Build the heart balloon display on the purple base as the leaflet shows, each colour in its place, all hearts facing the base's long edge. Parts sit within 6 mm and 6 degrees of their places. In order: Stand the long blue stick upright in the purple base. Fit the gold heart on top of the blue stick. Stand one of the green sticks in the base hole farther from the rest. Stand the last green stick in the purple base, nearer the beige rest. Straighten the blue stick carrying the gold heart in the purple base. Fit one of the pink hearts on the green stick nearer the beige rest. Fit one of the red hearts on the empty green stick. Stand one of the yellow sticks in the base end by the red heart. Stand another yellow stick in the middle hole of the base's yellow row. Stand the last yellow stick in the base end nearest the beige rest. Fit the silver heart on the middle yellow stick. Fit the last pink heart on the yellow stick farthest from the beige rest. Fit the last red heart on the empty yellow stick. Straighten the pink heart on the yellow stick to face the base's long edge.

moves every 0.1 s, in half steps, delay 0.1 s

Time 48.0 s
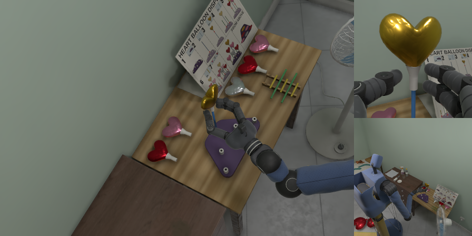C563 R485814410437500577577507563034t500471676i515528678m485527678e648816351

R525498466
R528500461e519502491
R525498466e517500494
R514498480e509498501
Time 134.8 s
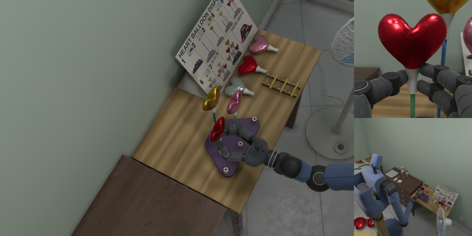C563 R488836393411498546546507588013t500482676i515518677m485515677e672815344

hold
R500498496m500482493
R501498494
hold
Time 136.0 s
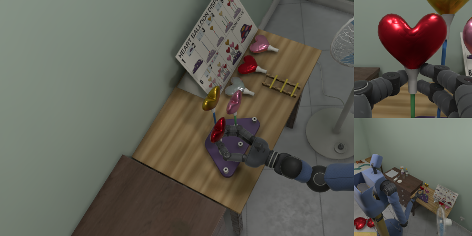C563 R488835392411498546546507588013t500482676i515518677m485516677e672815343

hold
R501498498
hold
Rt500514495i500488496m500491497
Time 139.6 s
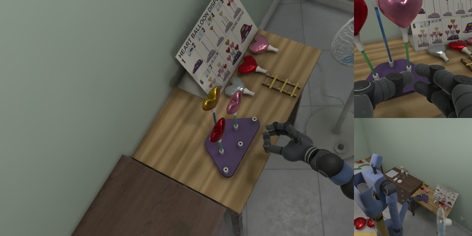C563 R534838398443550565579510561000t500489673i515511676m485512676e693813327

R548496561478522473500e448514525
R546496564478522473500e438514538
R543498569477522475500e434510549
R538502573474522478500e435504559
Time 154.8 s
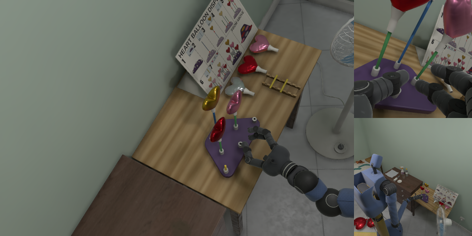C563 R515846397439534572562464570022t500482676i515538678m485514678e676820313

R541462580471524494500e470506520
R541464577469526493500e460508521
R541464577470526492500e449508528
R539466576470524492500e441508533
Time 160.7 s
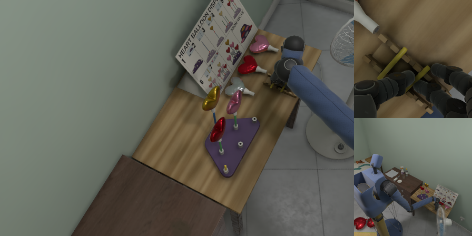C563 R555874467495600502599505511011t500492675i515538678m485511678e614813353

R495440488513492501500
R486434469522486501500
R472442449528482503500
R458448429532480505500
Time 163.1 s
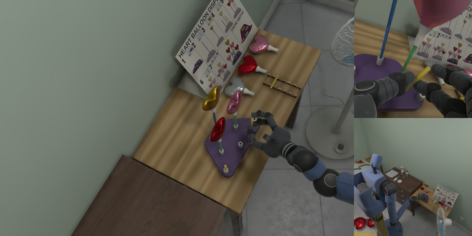C563 R516847405439537570560464572011t500492675i515538678m485511678e675821307

R481516468533474508500e536490542
R481516468531476507500e528490547
R482516471530476508500
R481518477531476507500
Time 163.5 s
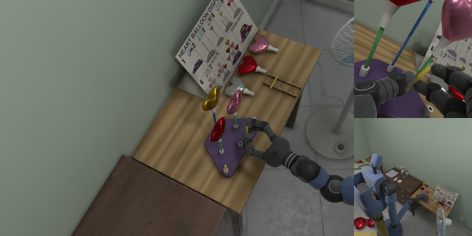C563 R511849399426519565550451571011t500492675i515538678m485512678e681819314

R482520483531478507500
R482528494526480506500
R485534503520484505500
R490522506512490503500
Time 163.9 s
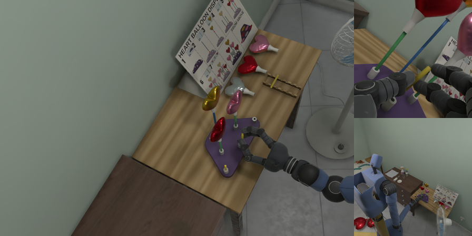C563 R507854396417503555542439567011t500492675i515538678m485512678e681818322

hold
hold
hold
hold
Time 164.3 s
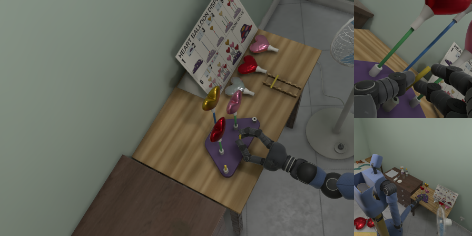C563 R506856397415501553541437566011t500492675i515538678m485512678e680818324

R499500497
R498502496
R498500496
hold
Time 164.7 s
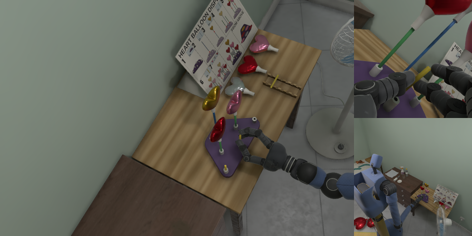C563 R506857397415501553541437566011t500492675i515538678m485512678e680818324

hold
hold
R502502497
R502506497504500498500
R505508496507500495500
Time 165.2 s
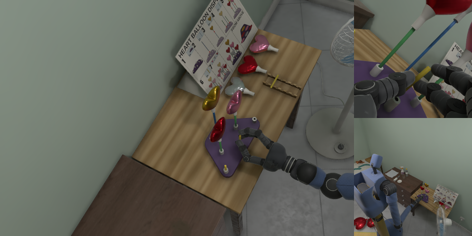C563 R506857397415501553540436565011t500492675i515538678m485512678e680818324

R504508498506500497500
R502508497
R499508497503500499500
R501508498
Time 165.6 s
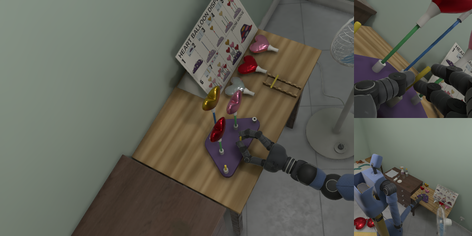C563 R506859396415501553539433563011t500492675i515538678m485512678e680818324

R501508498
R501510498
R499510497
R499510497
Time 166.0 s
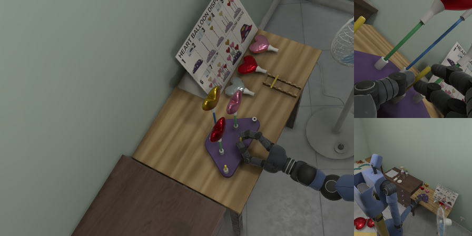C563 R506861397415500553539433563011t500492675i515538678m485512678e679819324

R500510496
R502510497
R501510498
R501510498
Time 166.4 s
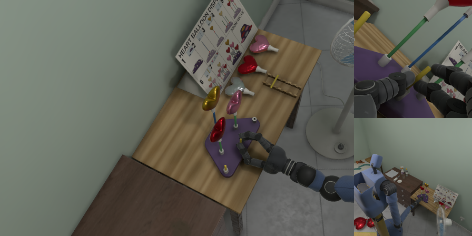C563 R506864396415500553539433563011t500492675i515538678m485512678e678819323

R501508498
hold
hold
R502500497
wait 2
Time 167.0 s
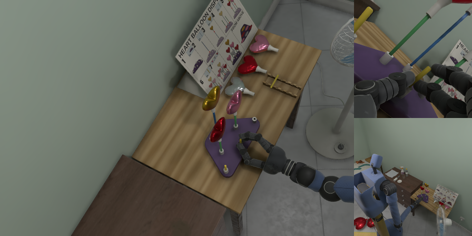C563 R506865397415500553539433563011t500492675i515538678m485512678e677819323

R501498498
hold
hold
hold
hold
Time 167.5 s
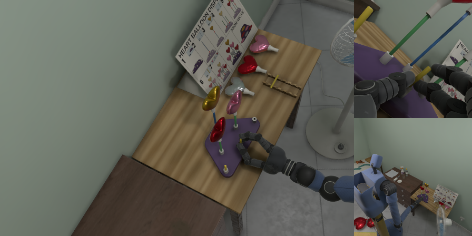C563 R506865397415500553539433563011t500492675i515538678m485512678e677819323

hold
R500498496t500487502m500503500
Rt500483502m500505500
Rt500483502m500506500
Rt500491501m500506500
Rt500502500m500501500
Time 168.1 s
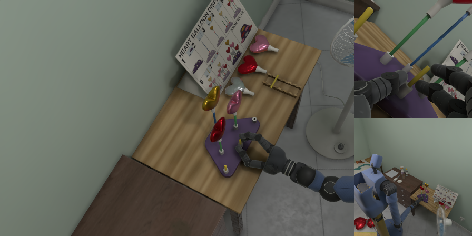C563 R506865396415501553539433563029t500476677i515538678m485516678e677819323

Rt500506500m500498500
Rt500506500
Rt500504500
hold
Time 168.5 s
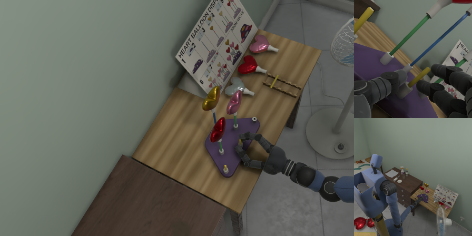C563 R506865396415501553539433563024t500480677i515538678m485516678e677819323

Rm500499500
hold
hold
R524486484494504499500
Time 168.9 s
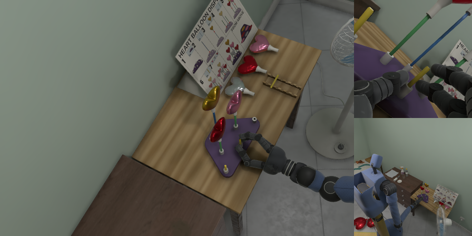C563 R506865396415500553539433563022t500482677i515538678m485515678e677819323

R548474470487508499500
R560460473479516497500
R556450487474522496500
R553442501471524494500
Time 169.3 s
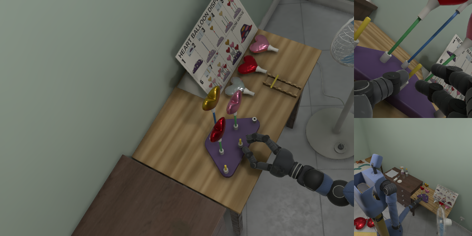C563 R516859393420509559543440567022t500482677i515538678m485515678e687817313

R554440511471524494500e523494460
R555440521471526494500e515496467
R552444526471526494500
R546450532471526494500
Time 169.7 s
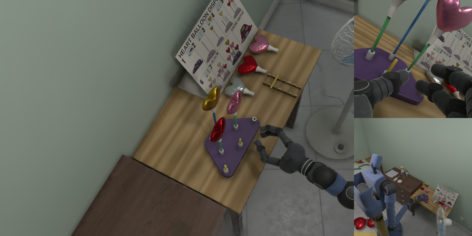C563 R528848396431526568552453571022t500482677i515538678m485515678e692816304

R543456537472526493500
R539462544472526493500
R535468551471526494500
R531474558471526494500e446518524
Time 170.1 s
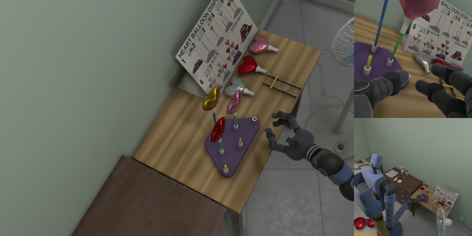C563 R537840405445543571563465570022t500482677i515538678m485515678e686818299

R528480563472524493500
R524484570470524492500
R521492575469524493500
R516496579469524493500
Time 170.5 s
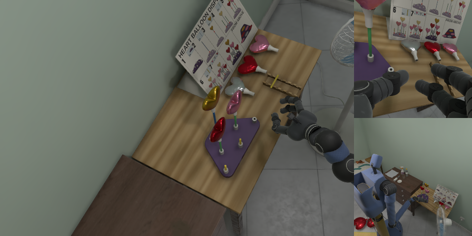C563 R543837419459560568573477564022t500482677i515538678m485515678e674822306

R515502581470524492500
R510504582469524493500
R509510584467524492500
R504516584467524492500
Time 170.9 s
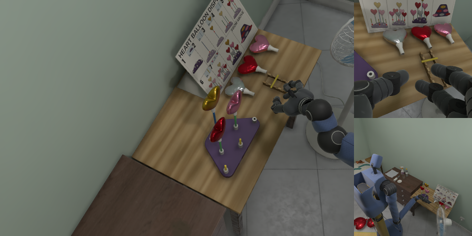C563 R546839436472576559582487556022t500482677i515538678m485515678e656824319

R503518585469524493500
R499524585470524496500
R497528584470524496500
R493534584467522497500
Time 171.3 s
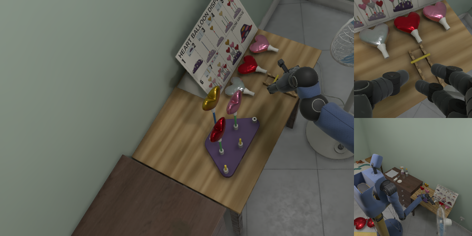C563 R547845454483588544590496543022t500482677i515538678m485515678e638821336

R491536587469522498500
R485540584469522498500
R487542581470522496500
R490540568470524496500
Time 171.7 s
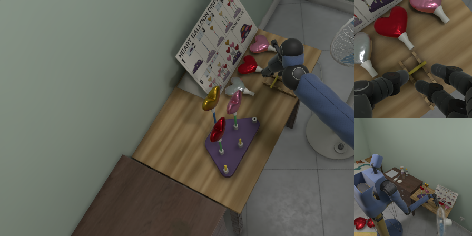C563 R544854472490597524596503528022t500482677i515538678m485515678e616813352

R493538547472522497500
R499536518476518498500
R502534492483514497500
R504522486492508498500
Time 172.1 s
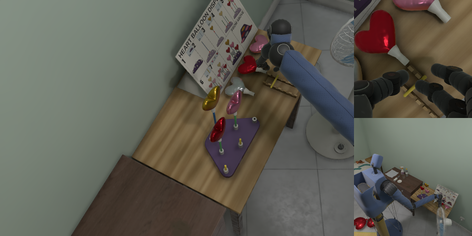C563 R543863480494600505599505514022t500482677i515538678m485515678e606806363

hold
hold
R503498499500500500500
R505500496
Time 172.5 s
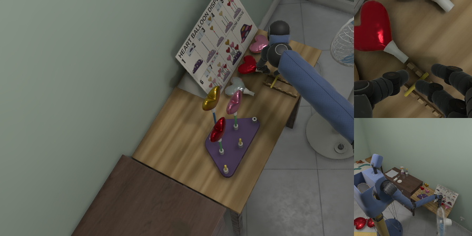C563 R543865478495600503599504511022t500482677i515538678m485515678e606806363

R513512478500502500500
R523524460501504498500
R520534465501504498500
R508532486
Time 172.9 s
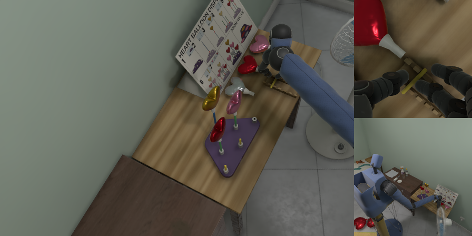C563 R546869474496600503599504510022t500482677i515538678m485515678e609809358

R499526497
R498514499
hold
Rm500501501
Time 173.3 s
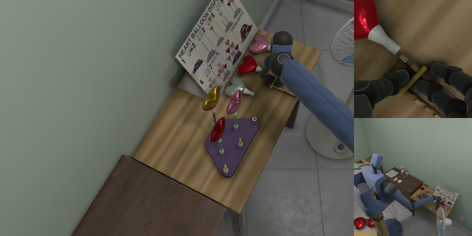C563 R546874473496600502599504509022t500482677i515538678m485514678e607809357

hold
Rm500502502
hold
Rm500503501
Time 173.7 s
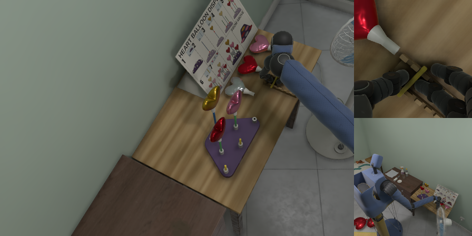C563 R546874473496600502600504509022t500482677i515538678m485514679e607809357

Rt500506500m500491496
Rm500488495
hold
Rt500504500
Rt500506499
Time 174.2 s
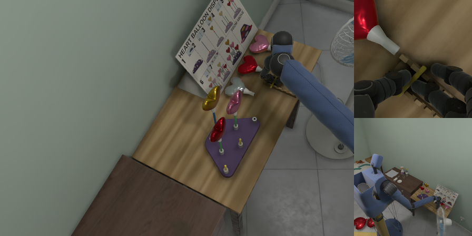C563 R546874473496600502599504509015t500485677i515538678m485508676e607809357

R501498498t500508498m500494497
Rt500510496
Rt500510495
Rt500510494
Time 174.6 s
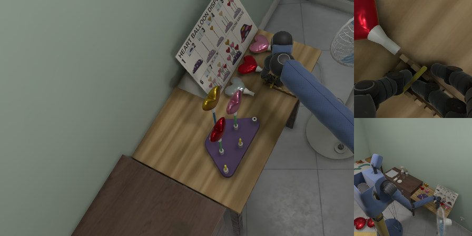C563 R546874473496600503599504509013t500488677i515538678m485509676e607809357

hold
hold
hold
hold
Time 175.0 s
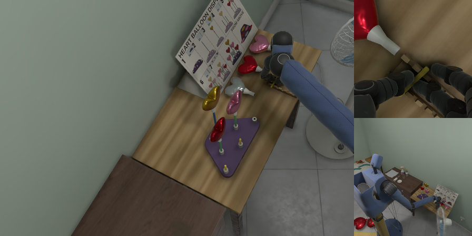C563 R546874473496600503599504509012t500490675i515538678m485511677e607809357

hold
R503496499
R505496499
hold
hold
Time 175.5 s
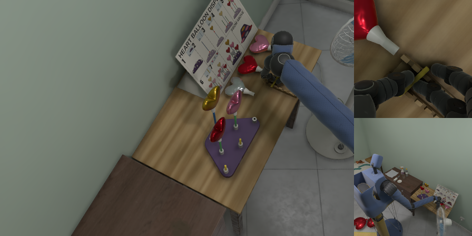C563 R547874473496600503599504509012t500490675i515538678m485511677e607809357

R501496498
hold
R501482498504498500500
R500456496511494502500
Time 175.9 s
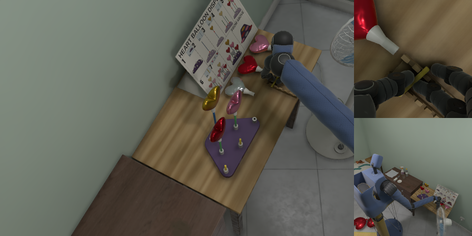C563 R547873473496600503599504510012t500490675i515538678m485511677e608810356

R498442487520488502500
R495444474526482504500
R489454456530478501500
R484458444532478500500
